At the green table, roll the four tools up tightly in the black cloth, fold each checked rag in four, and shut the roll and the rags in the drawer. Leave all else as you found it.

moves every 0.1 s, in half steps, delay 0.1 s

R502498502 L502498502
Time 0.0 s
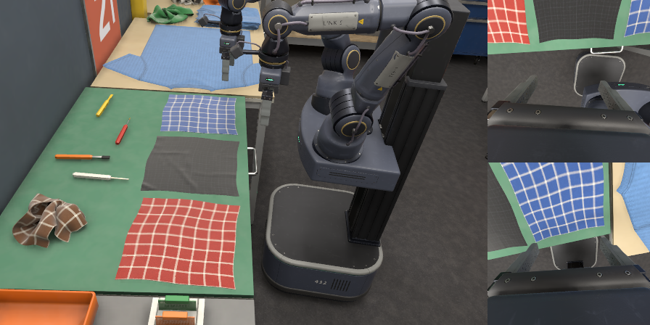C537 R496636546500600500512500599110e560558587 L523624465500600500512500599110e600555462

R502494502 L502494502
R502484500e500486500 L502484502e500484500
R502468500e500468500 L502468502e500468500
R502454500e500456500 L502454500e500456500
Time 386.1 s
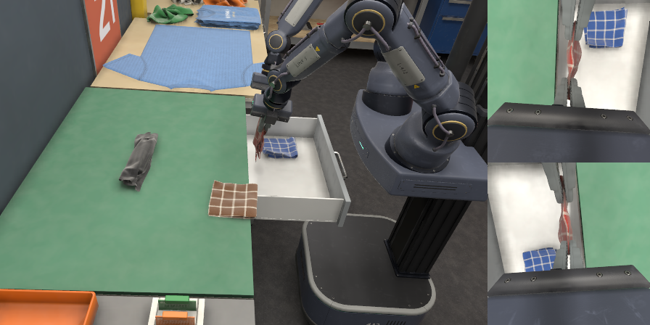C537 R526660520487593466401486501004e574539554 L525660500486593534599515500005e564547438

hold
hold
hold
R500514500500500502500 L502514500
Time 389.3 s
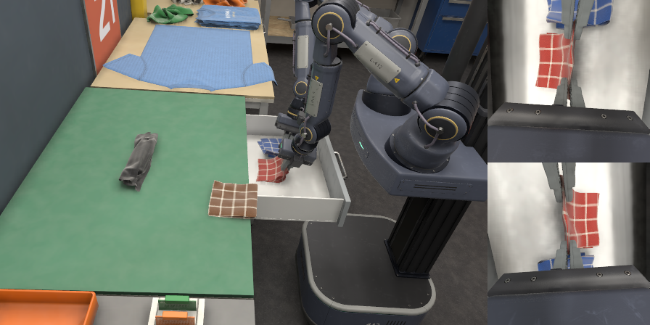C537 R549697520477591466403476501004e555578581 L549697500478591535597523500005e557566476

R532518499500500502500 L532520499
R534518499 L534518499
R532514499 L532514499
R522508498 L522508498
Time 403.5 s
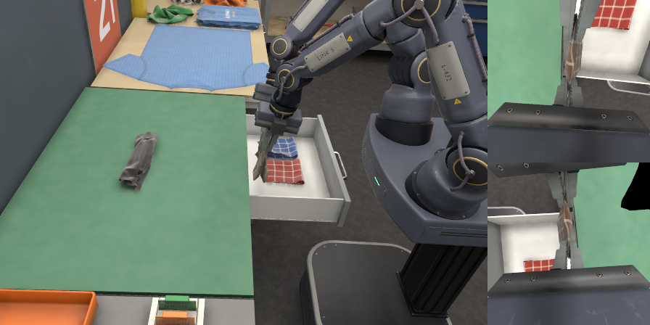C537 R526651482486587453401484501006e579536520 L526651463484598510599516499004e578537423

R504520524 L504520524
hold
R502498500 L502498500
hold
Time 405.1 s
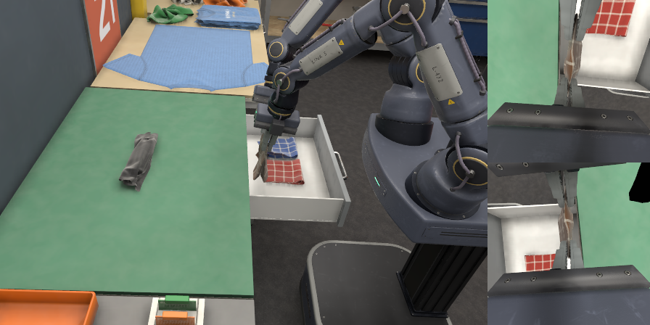C537 R526654486488588453401486500006e577538521 L526654466486598511599514499004e576539426

R494538497 L496538496
R496538496500502502500e472526504 L496538496
R498536496500502502500e474524502 L496536494500500502500
R498536496 L496536494
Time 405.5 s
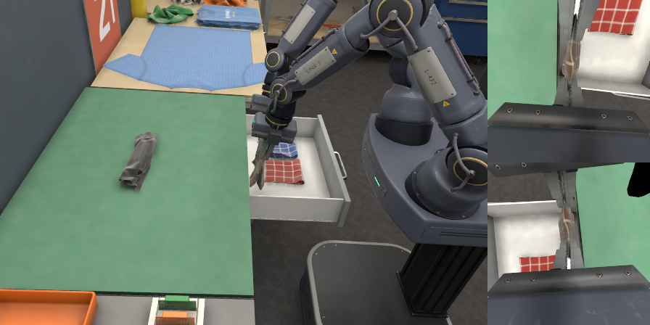C537 R525662485486587453401485501006e571543522 L525662465485598511599515499004e572544428

R498536498500500502500 L500536496
R498536500500500502500 L500536498500500502500
R498536500500500502500 L500536500
R500536498500500502500 L500538500
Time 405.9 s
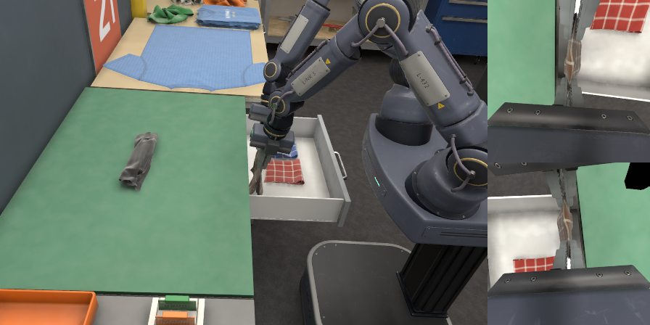C537 R524670485485587453401484501006e566549525 L524670465483598511599517499004e569548431

R502536500 L502536498500500502500
R506536499500500502500 L506536498
R512532499 L514532499
R520530498 L520530498
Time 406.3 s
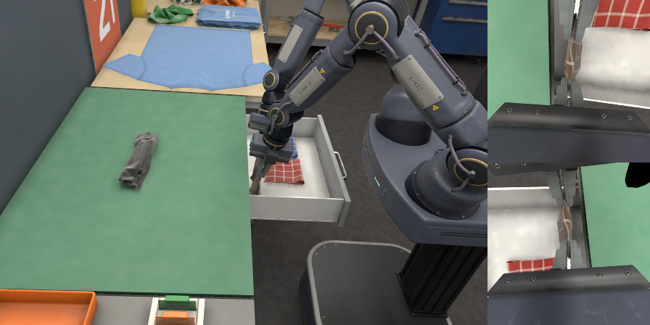C537 R525678485484587453402482501006e562556530 L525678465483598511598518499004e567553434

R526528500 L524526500
R530524499 L528524500
R534518499500500502500 L534518499500500502500
R536514499 L536514499
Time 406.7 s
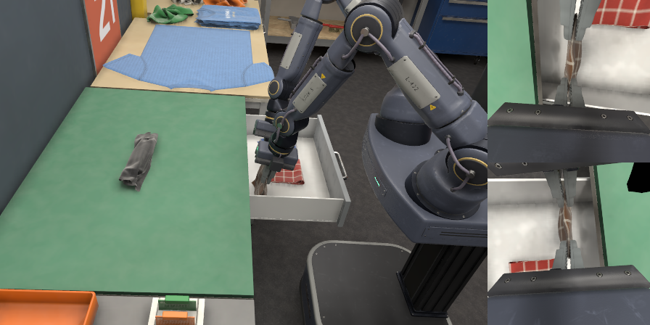C537 R530683485484587453402482501006e562561536 L530683465482598511598518499004e567554439

R536514499500500502500 L538514499500500502500
R536516499500500502500 L536516499500500502500
R536518499500500502500 L534518497500500502500
R532518499500500504500 L532518499500500504500
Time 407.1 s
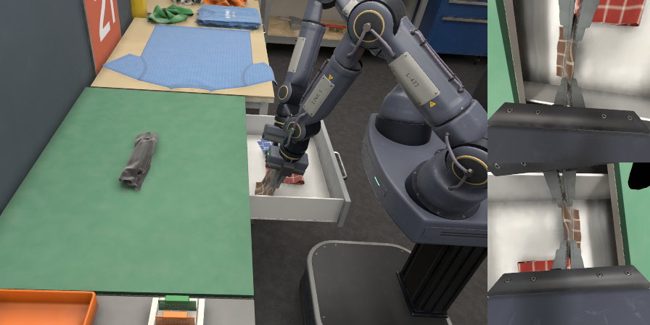C537 R538686485482586453402480501006e564567547 L537686465480597511598520499004e570555444

R532520499e510546549 L532520499
R532520499498500504500e510546543 L532520499500500504500
R532522497e509546539 L532522497
R532522497500500502500e509546533 L534522497
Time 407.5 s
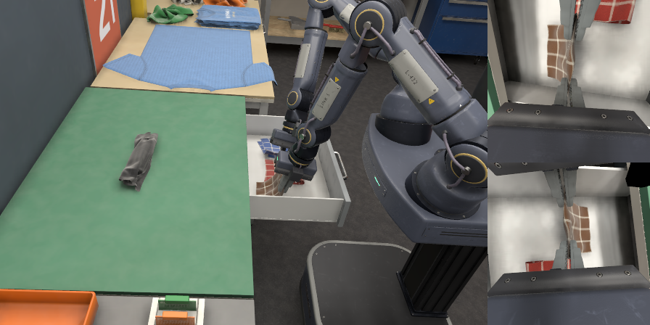C537 R544691485480586452402478501006e566577556 L544691465478597511597522499004e573558451

R532522499e506540526 L532522497
R532522499e503536518 L530522499
R530524497e503538518 L530524499
R530524499e505540518 L530524499
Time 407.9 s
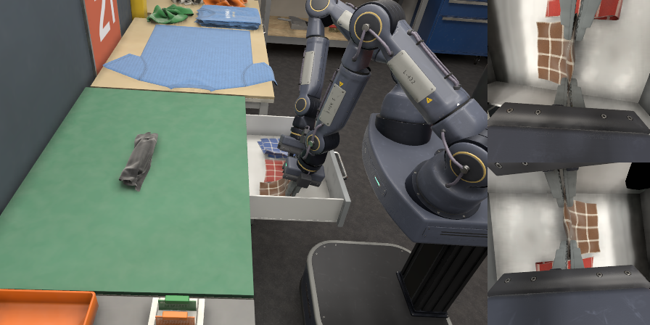C537 R550696485480586453403478501006e567585561 L550696465478597511597522500004e575562457

R532522499e507540517 L532524497
R534522499e510540519 L534522497
R534520499e512538519 L534520499500500500500
R532518499e511536515 L532518499
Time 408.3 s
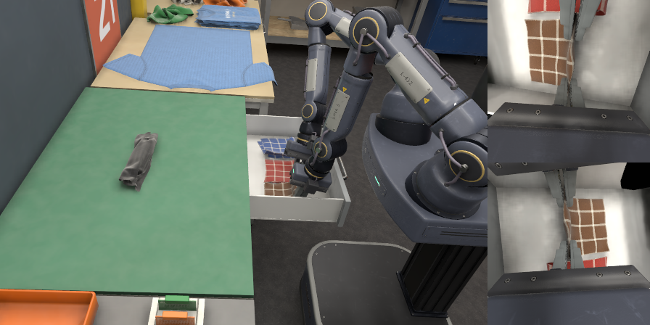C537 R556701485480586453403478501006e570593566 L556701465478597511597522499004e578566462

R522510498e507522509 L522510498
Re502508502 L510504497500500500500
hold
hold
